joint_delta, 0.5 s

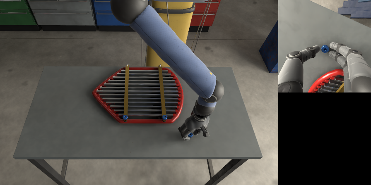R joints 87 6 -128 77 -52 5 -123, 795 41 880, 0 0 -100, 29 -96 0, 29, tips 0 -27 177, 15 25 178, -15 25 178. Torso joints 940. Base. Camera 1266 -232 1881, -59 1 -81, -1 100 1

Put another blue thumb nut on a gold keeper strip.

R496499498498504496500497t500503500i500497500m500497500 B500500500
